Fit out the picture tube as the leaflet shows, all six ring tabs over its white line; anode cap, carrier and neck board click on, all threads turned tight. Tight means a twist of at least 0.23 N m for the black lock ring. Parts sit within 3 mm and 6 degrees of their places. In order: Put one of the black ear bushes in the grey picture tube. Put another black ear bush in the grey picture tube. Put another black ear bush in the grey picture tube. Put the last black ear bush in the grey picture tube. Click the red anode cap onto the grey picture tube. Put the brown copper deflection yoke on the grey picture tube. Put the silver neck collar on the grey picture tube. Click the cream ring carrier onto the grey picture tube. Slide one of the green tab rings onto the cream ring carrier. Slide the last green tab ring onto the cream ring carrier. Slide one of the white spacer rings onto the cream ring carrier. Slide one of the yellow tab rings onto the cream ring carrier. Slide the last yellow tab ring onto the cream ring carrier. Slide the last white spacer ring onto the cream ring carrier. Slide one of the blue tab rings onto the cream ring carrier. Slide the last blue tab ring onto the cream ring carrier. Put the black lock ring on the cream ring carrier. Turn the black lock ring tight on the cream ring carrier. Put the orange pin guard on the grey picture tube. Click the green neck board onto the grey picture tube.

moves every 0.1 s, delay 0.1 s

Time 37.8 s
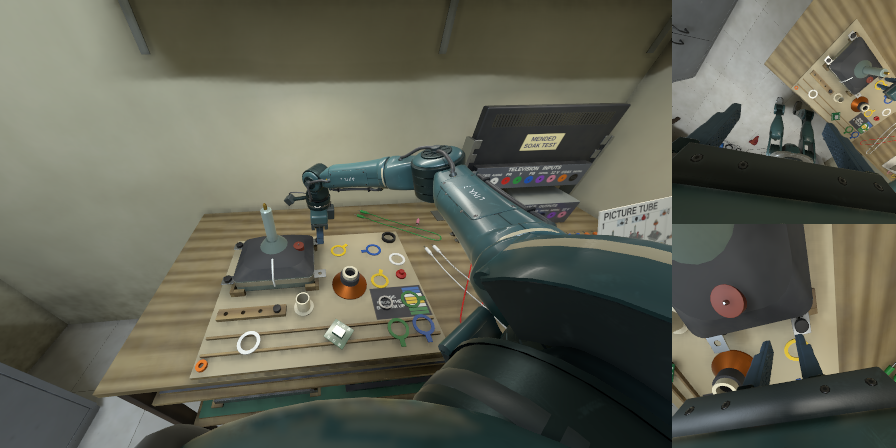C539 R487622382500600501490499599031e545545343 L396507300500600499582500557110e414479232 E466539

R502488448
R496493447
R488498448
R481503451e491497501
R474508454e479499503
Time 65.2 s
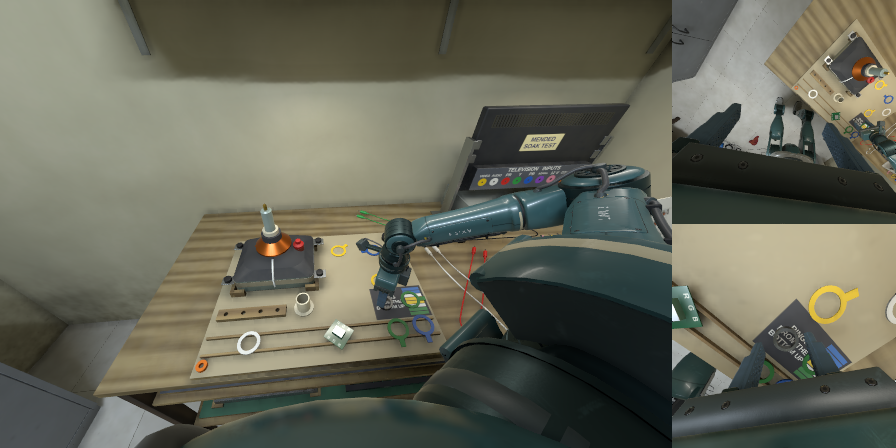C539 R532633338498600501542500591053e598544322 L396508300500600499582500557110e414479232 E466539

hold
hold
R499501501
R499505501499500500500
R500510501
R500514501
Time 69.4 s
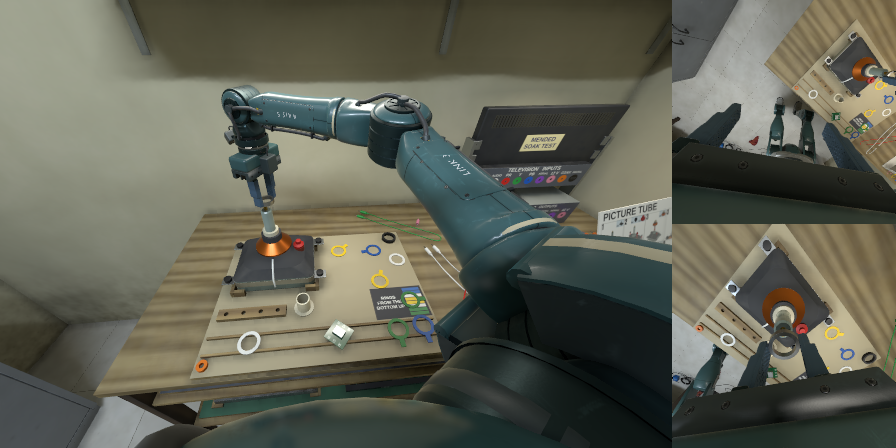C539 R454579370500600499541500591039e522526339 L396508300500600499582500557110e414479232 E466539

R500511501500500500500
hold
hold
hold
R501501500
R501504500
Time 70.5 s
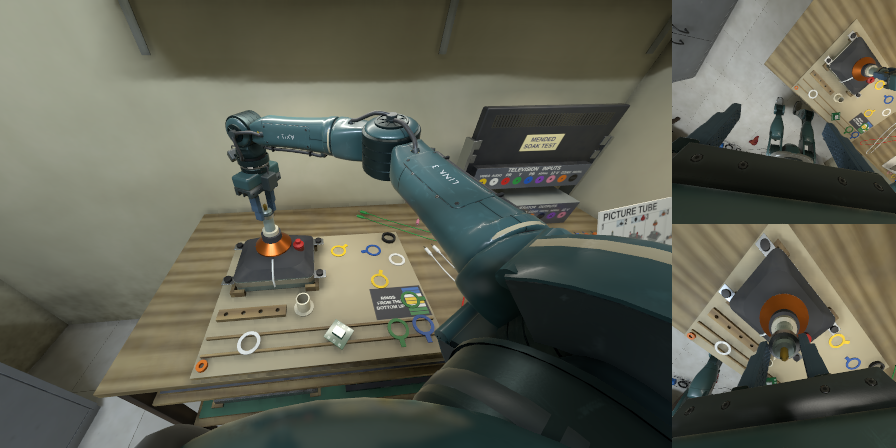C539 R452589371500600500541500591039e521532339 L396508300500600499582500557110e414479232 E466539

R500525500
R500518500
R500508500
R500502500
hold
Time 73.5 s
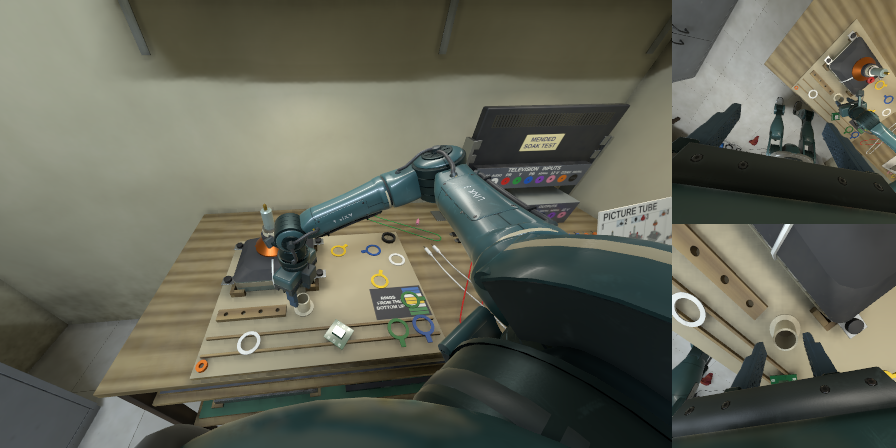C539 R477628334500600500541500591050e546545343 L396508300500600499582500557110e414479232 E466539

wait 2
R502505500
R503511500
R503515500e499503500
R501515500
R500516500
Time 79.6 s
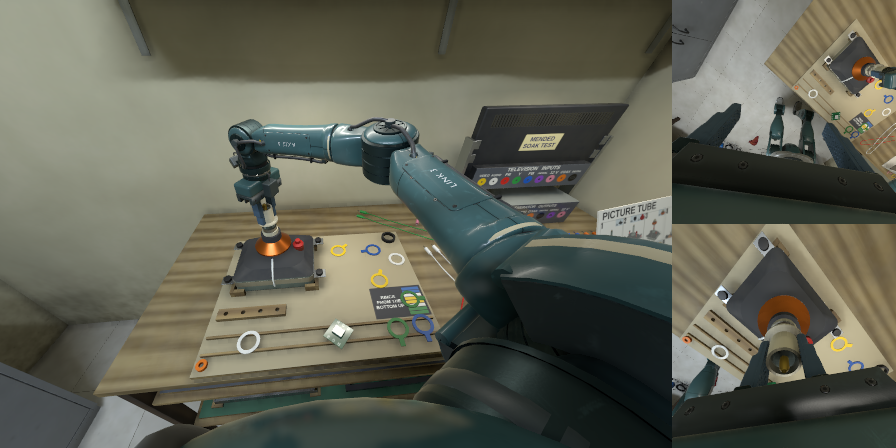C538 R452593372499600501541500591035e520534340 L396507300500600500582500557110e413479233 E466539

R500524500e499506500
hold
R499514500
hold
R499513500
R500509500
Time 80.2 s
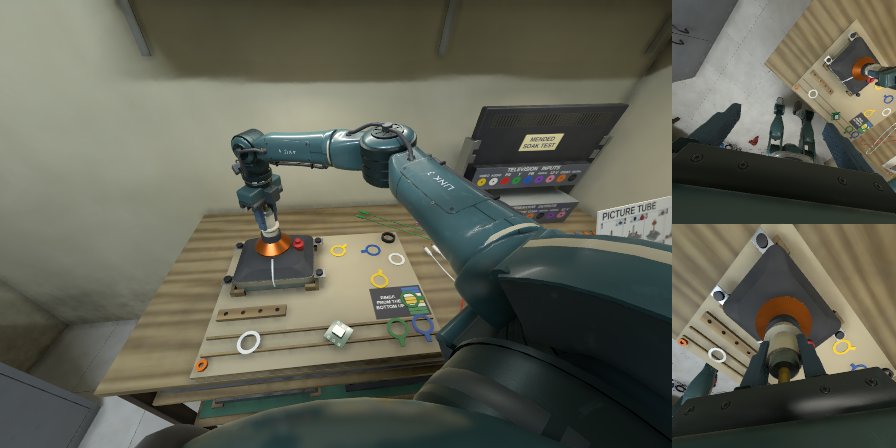C538 R452598371499600500542500591035e520535340 L396507300500600500582500557110e413479233 E466539

R500505500
R499501500
R499498500
R499497500
hold
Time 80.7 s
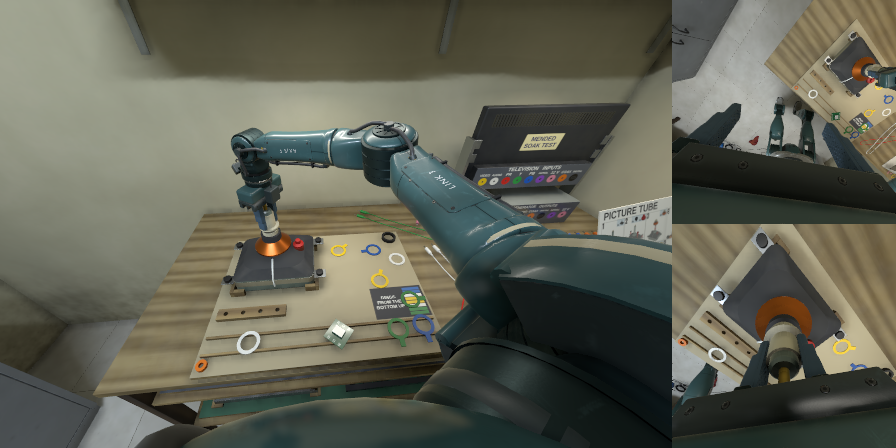C539 R452598371499600500542500591035e521535340 L396507300500600499582500557110e414479232 E466539

hold
R500500500500500500500
hold
hold
hold
R500500500500500500522
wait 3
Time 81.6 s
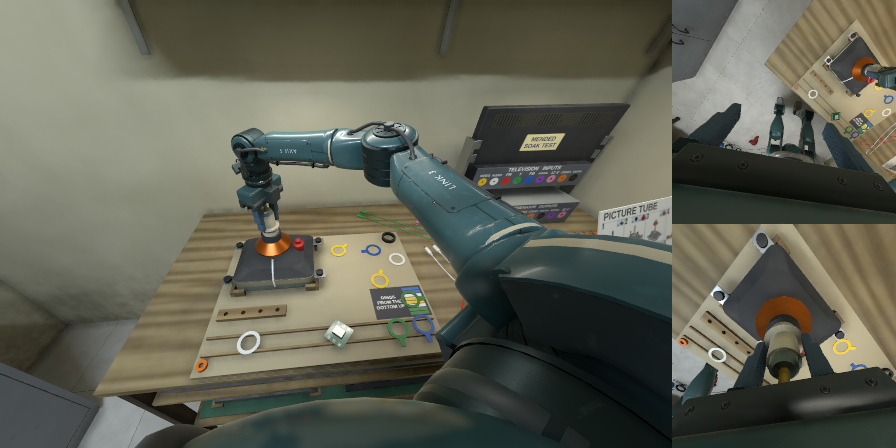C539 R453598371499600500542500591050e521535340 L396507300500600499582500557110e414479232 E466539

hold
hold
R500495500
R500484500
R501474499
R504471496500499499500
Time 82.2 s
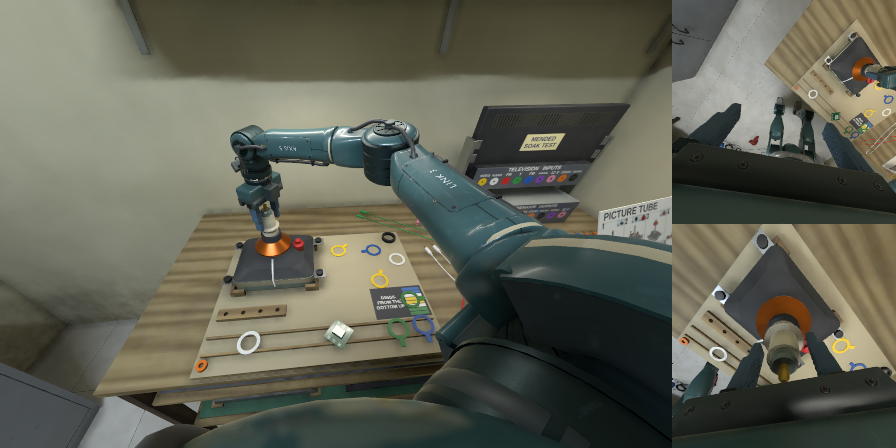C539 R453595371499600500542500591057e521533340 L396507300500600499582500557110e414479232 E466539

R511474492
R523481485500499500500
R535490479
R544500475499499500500
R548508475499498500508
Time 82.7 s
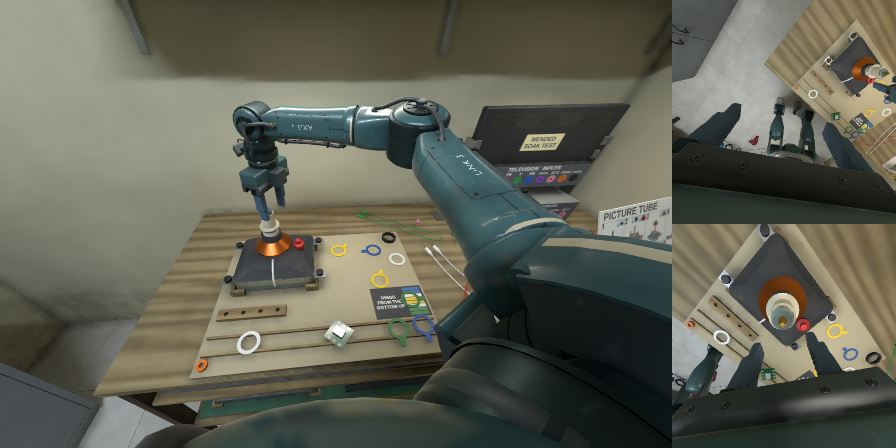C539 R461584365500600501540500592057e533527341 L396508300500600499582500557110e414479232 E466539

R550515476
R550518478500499499500
R550521480500499499500
R550524481499498499500e550509489
R549526483499498500500
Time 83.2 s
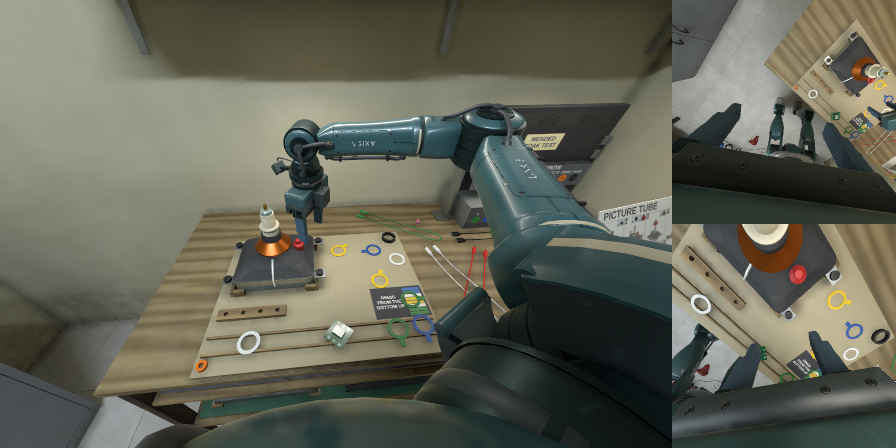C539 R487591353500600501538499593065e561530341 L396507300500600499582500557110e414479232 E466539

R548526485
R548528486500499500500
R548530487500498499500
R547530489
R547531490499499499500
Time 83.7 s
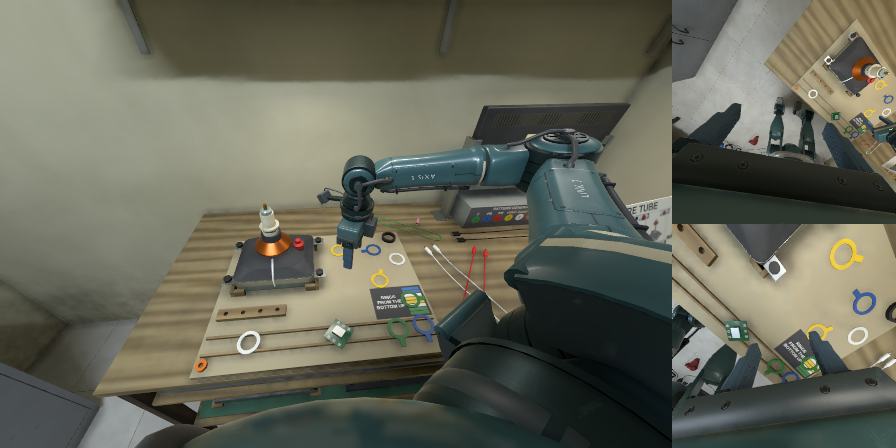C539 R512604345499600500535500594065e585536331 L396507300500600499582500557110e414479232 E466539

R546532492499499500500
R546533493500498500500
R546534494
R545534496500498499500
R542534497
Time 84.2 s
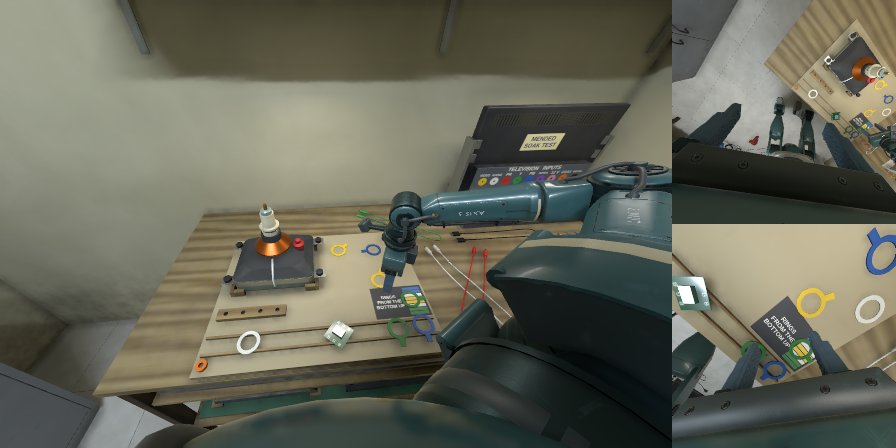C539 R536621341500600500533500595065e603542316 L396507300500600499582500557110e414479232 E466539

R536530499
R526523499500499500500
R516514500
R507507500
hold
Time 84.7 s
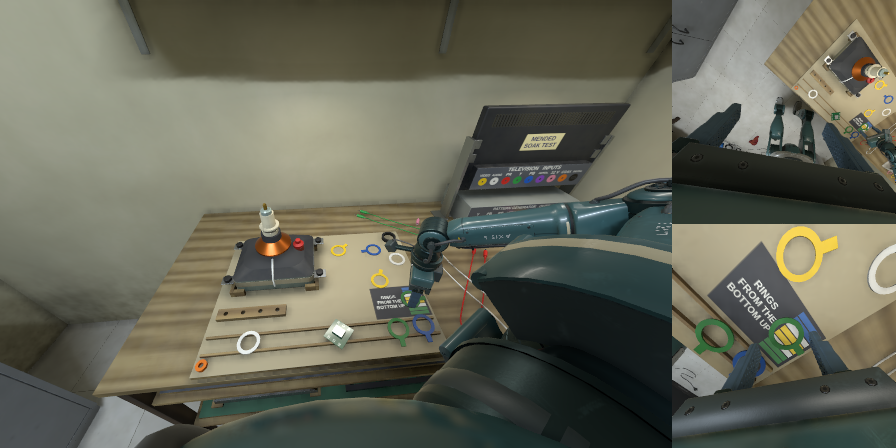C539 R552635340500600500531500595065e609543308 L396507300500600499582500557110e414479232 E466539

hold
hold
hold
R498505502
R497510502500499500500
R498514502
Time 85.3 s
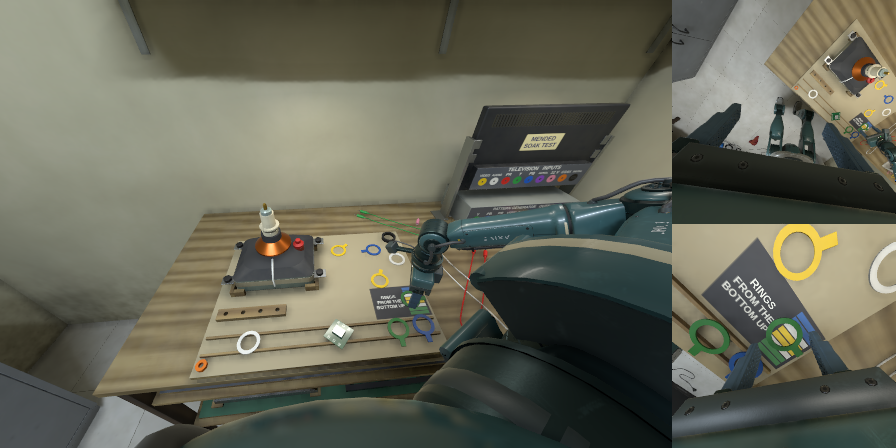C539 R552637341500600500531500595065e609543308 L396507300500600499582500557110e414479232 E466539

R500514501
R500511500
R500506500
hold
hold
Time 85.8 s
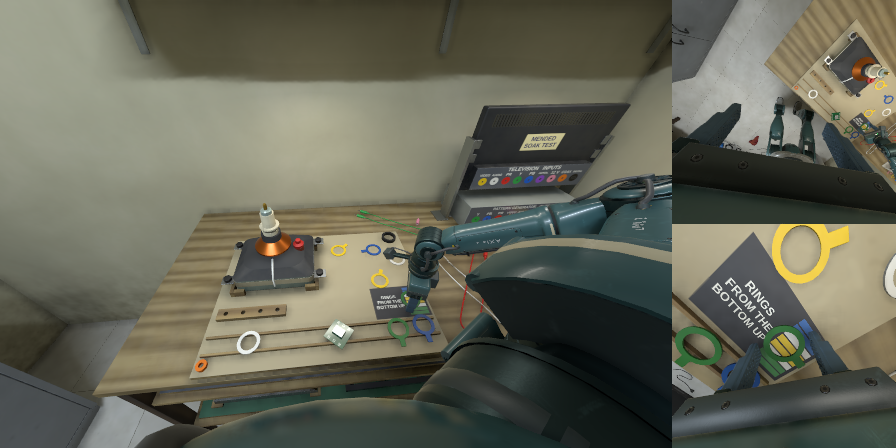C539 R552642341500600500530500595065e606543312 L396507300500600499582500557110e414479232 E466539

R500500500500500500480
hold
hold
hold
hold
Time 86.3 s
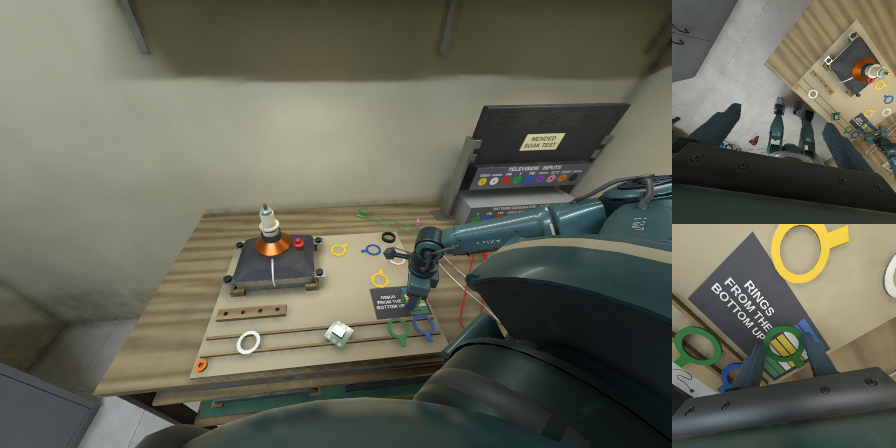C539 R552642341500600500530500595050e606543312 L396507300500600499582500557110e414479232 E466539

hold
R497491500500502500500
R493481502500506500509
R483470505500511500500
R472465508500515500500
R463462511500518500500
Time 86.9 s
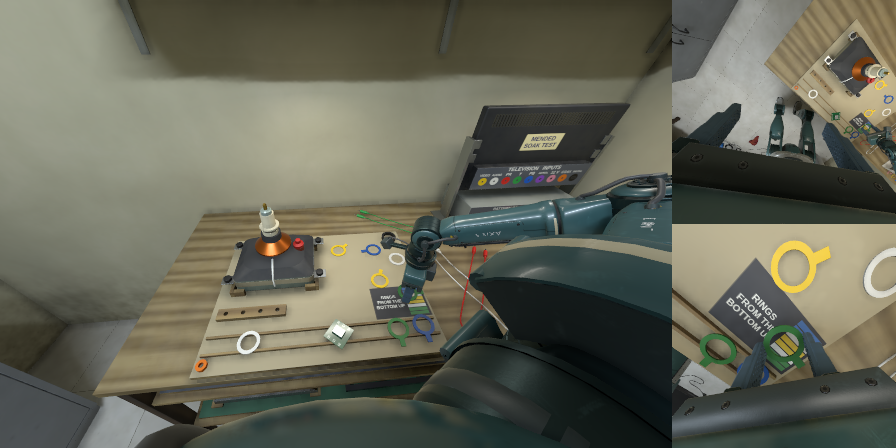C539 R547633342500600500540500591050e606543311 L396507300500600499582500557110e414479232 E466539

R459462512500519500500
R457463513500520500509
R456465514500520500500
R455466514500520501500e468490529
R454466514500520501500e465487527 Le500499500
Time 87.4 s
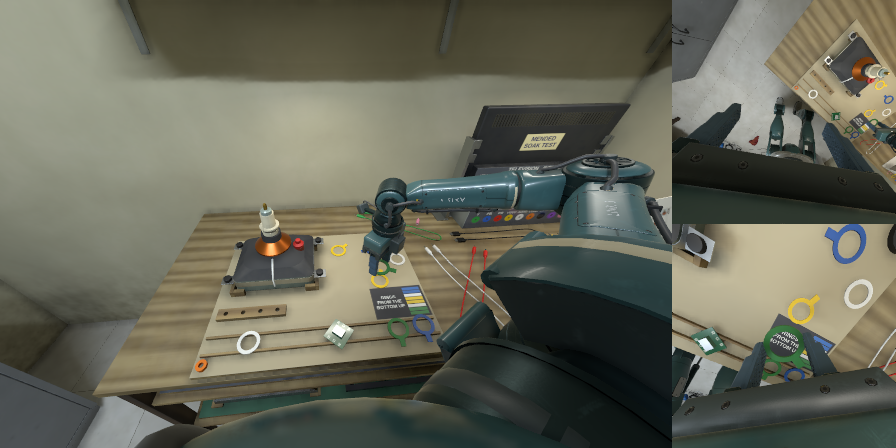C539 R528616348501600500567500575050e596541323 L396507300500600499582500557110e414479232 E466539

R454466514500520501500
R454468514500520500500
R454468514500520500500
R453469514500520500500
R452470514500520500500
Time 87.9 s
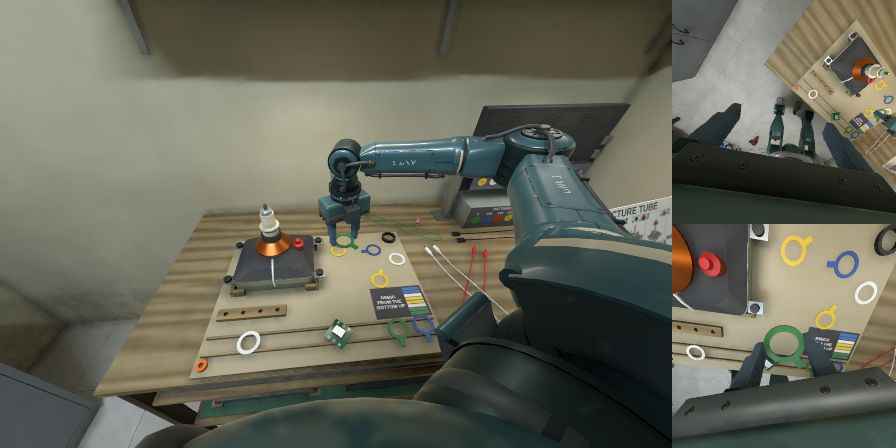C539 R502597356500600500590500543050e576535336 L396507300500600499582500557110e414479232 E466539

R452471514500520501500
R452472515501520501500e451484509
R451473515501520500500e450484505
R450476515500520500500e446486502
R450479515500519501500
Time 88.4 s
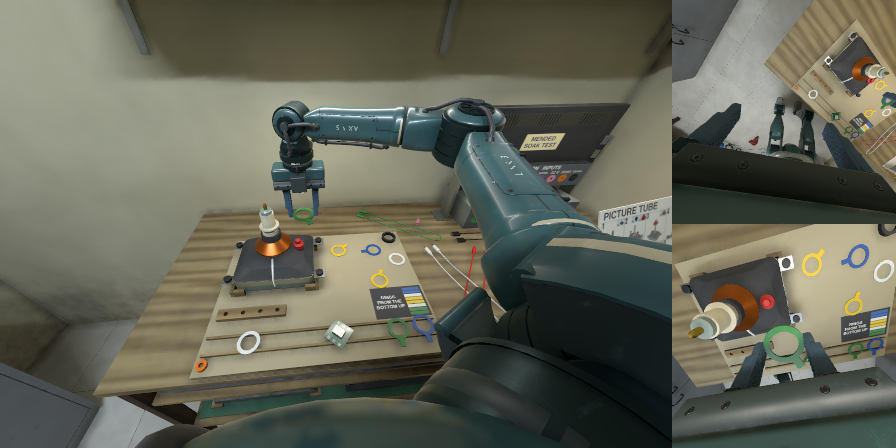C539 R479584363500600500599500511050e551528342 L396507300500600499582500557110e414479232 E466539

R451484515501518501500
R455490514501517500500
R466501511500514500500
R478511508500510500500
R490518505501506500500
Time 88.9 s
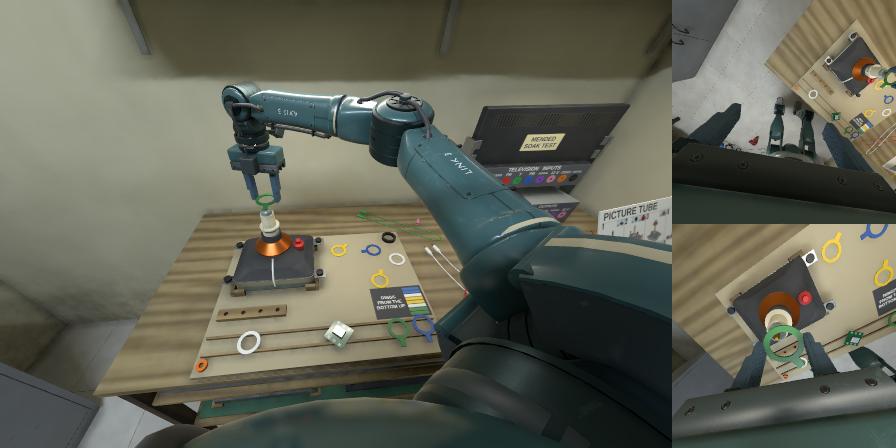C539 R454578370500600499598499478050e523525339 L396508300500600499582500557110e414479232 E466539

R497519503501503500500
R500513501
hold
hold
hold
R501503499
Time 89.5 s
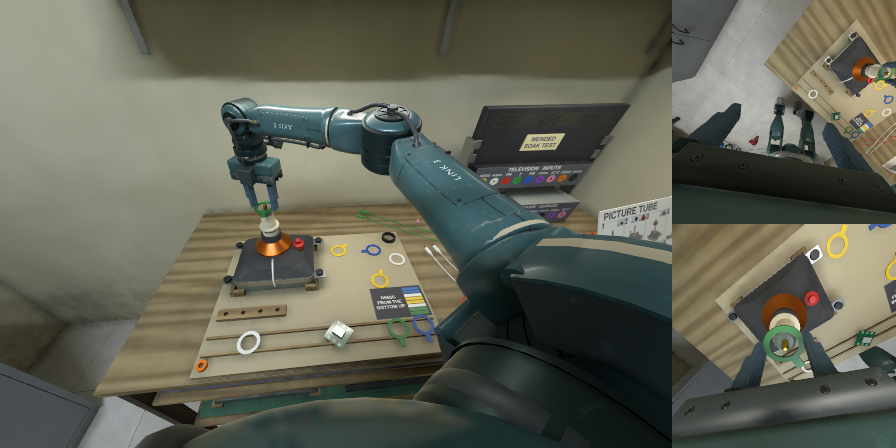C539 R452584371500600500597500474050e520529339 L396507300500600499582500557110e414479232 E466539

R501508499500499500500
R501517500
R500524500
R500529500
R500527501
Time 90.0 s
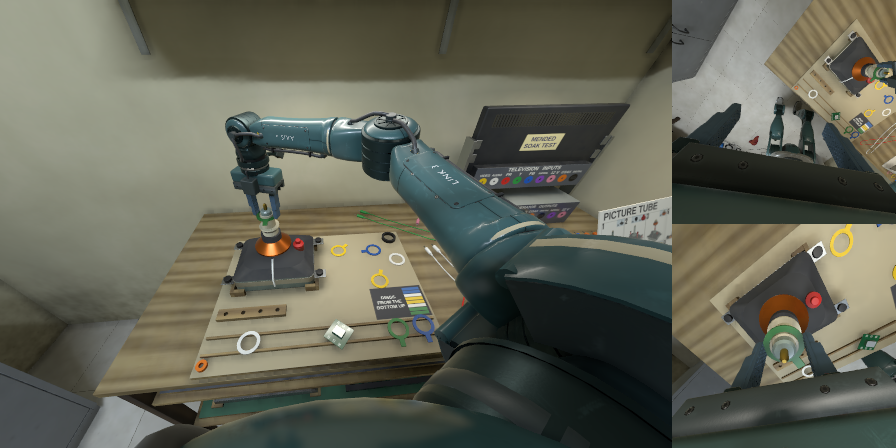C539 R452591371501600500597499475050e520532339 L396507300500600499582500557110e414479232 E466539

R500518501
R500509500
hold
hold
hold
R500500500500500500512
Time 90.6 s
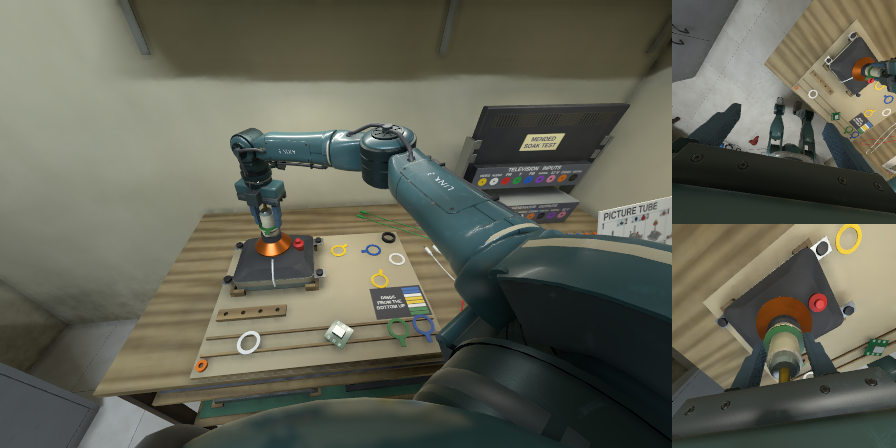C539 R453598371500600500597500475050e520535340 L396507300500600499582500557110e414479232 E466539

hold
hold
hold
R500498500
R500489500
R501476500
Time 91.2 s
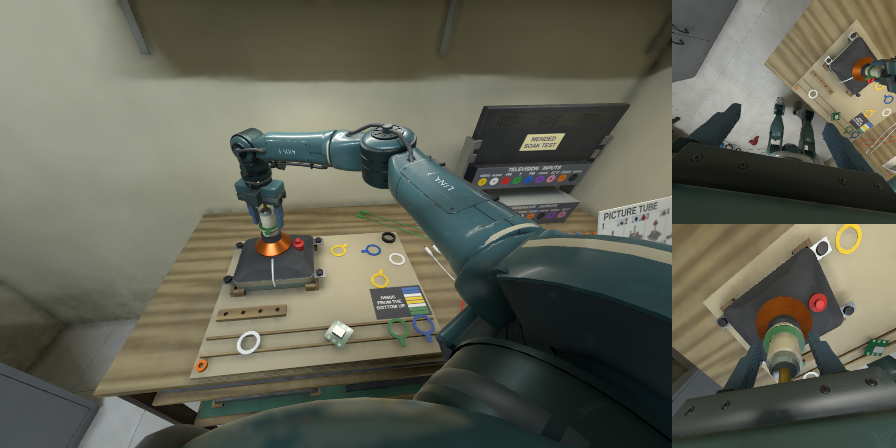C539 R453598371500600500597500475062e520535340 L396507300500600499582500557110e414479232 E466539

R503463498500501501500
R507456495
R514461490500502500500
R523472486
R533487480
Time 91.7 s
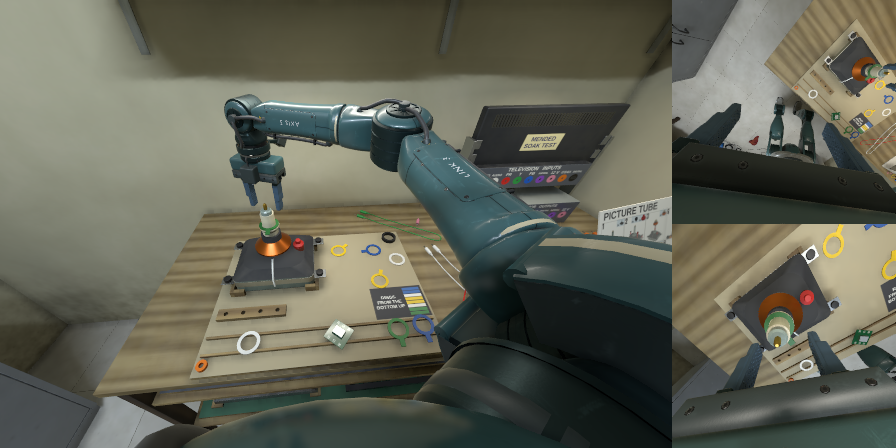C539 R456580369500600500596500474062e525527340 L396507300500600499582500557110e414479232 E466539

R541498475500502500503
R545510472
R546518472499502500500e553503499
R545525473499502500500
R544527473499502500500
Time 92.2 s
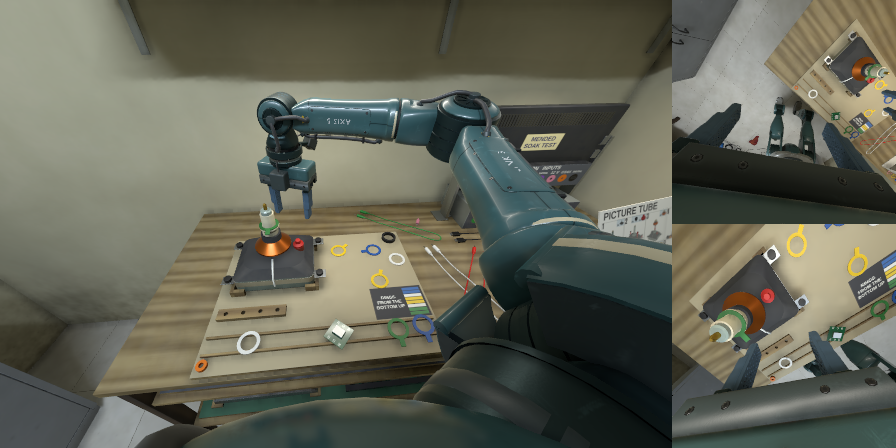C539 R476580357499600501596501471065e550525342 L396507300500600499582500557110e414479232 E466539

R542530474499502499500
R541531474499502499500
R541533475500502500500
R540533475500502500500
R540535476500502500500
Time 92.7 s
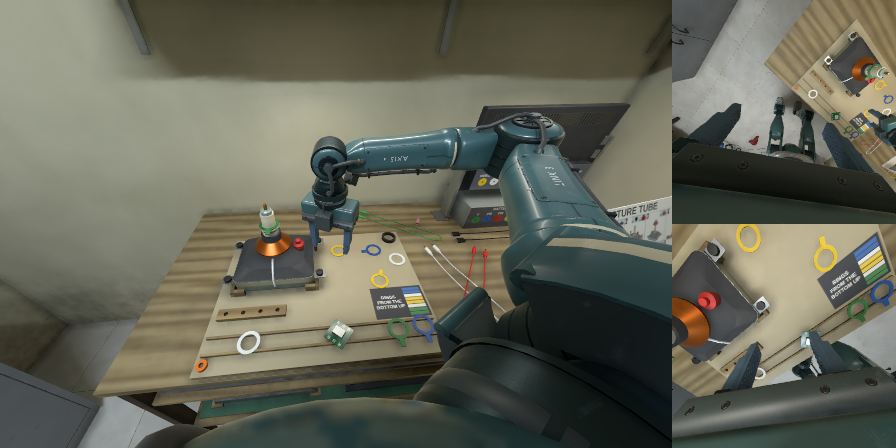C539 R498595343499600500594501467065e573532337 L396507300500600499582500557110e414479232 E466539

R539535476500502500500
R539536476500502500500
R538536477499502499500
R538537477499502499500
R538537478500502500500
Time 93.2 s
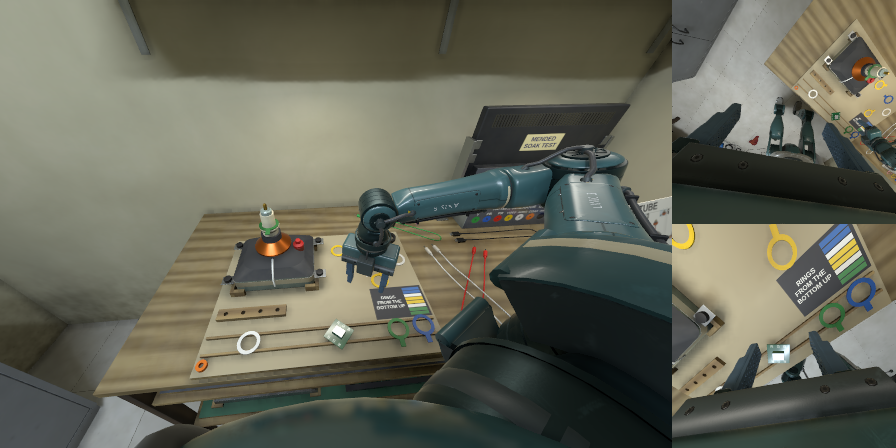C539 R519614330499600500593501464065e592541327 L396507300500600499582500557110e414479232 E466539

R536536478500502500500
R533533480500502500500
R525526485
R516518490
R508510495
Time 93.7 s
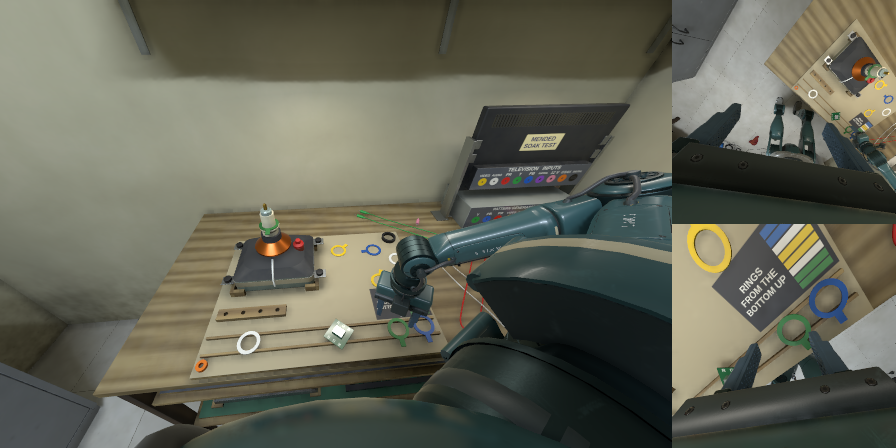C539 R536631320499600500592501460065e604544314 L396507300500600499582500557110e414479232 E466539

hold
hold
hold
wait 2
R499500501
hold
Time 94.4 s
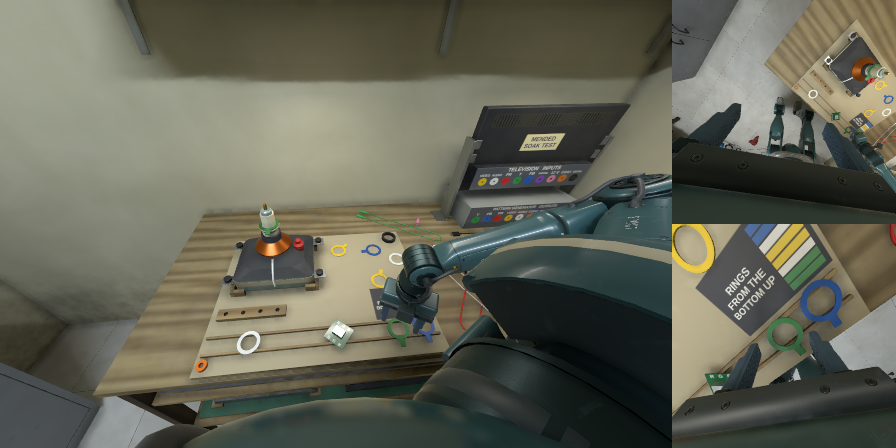C539 R538634318499600500592501460065e605544313 L396507300500600499582500557110e414479232 E466539

hold
hold
R502505500500501499500
R503510500
R502513500
R501513499
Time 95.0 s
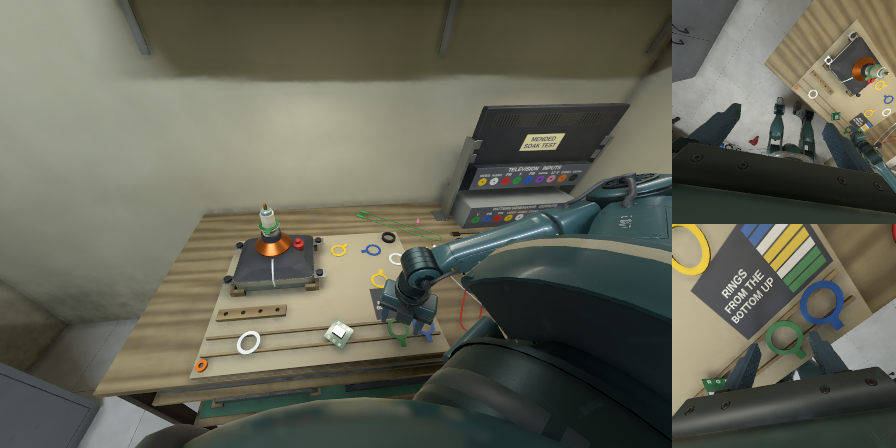C539 R539636319500600500591500460065e604544314 L396507300500600499582500557110e414479232 E466539

R500510499
R500506500
hold
hold
R500500500500500500480
hold
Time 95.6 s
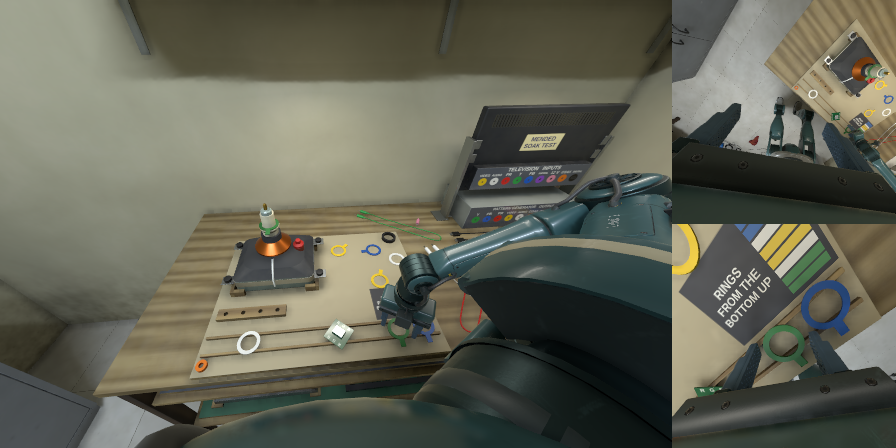C539 R539640319500600500591500460065e602545316 L396507300500600499582500557110e414479232 E466539

hold
hold
hold
hold
R500500500500500500495
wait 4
R498491501500500500509
R494481503
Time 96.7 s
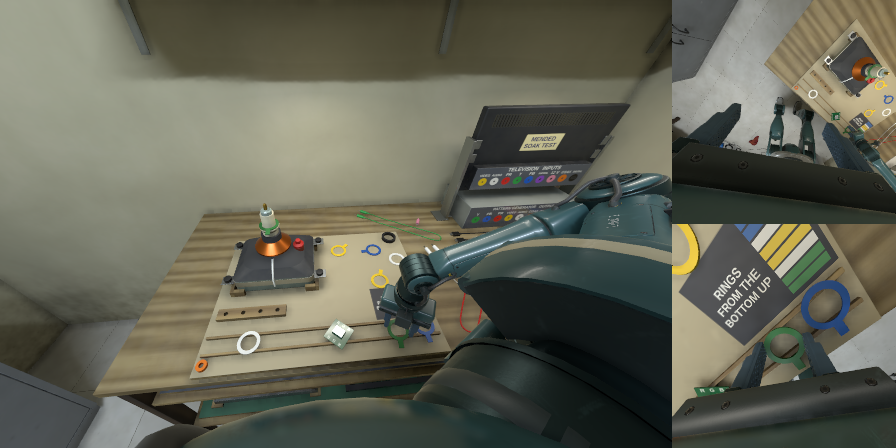C539 R539640319500600500591500460050e602545316 L396507300500600499582500557110e414479232 E466539

R485471509
R476465515
R468463519500499500500
R464463521500499500509
R463464523
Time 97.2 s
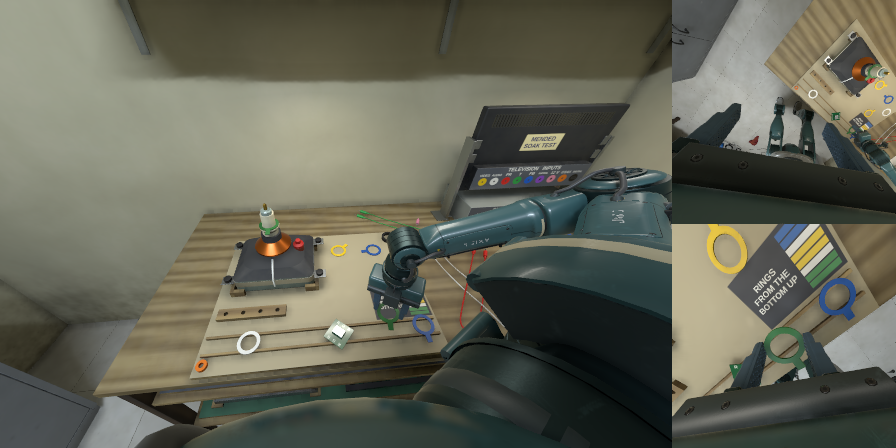C539 R530625324500600500592500460050e600544319 L396507300500600499582500557110e414479232 E466539

R462466524e469489526 Le501500500
R462467524
R461467524
R461468524
R460469524
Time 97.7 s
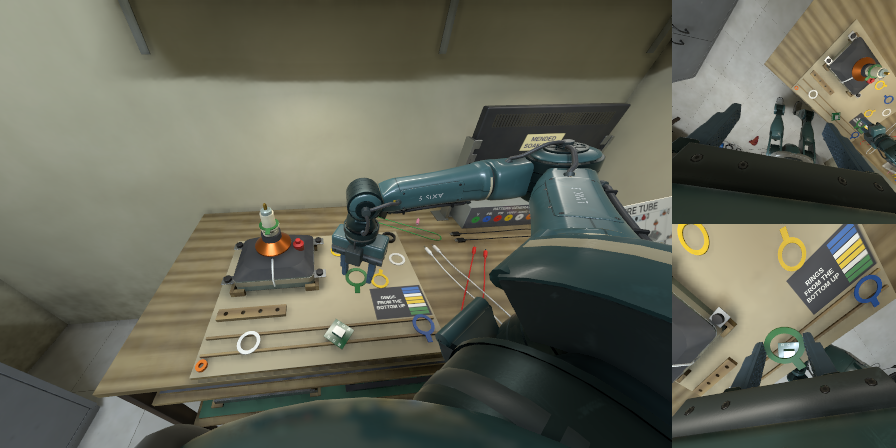C539 R510607336501600500592499460050e583539332 L396507300500600499582500557110e414479232 E466539

R460470525500499501500
R460471525
R460471525e460484511
R459472525
R458473526
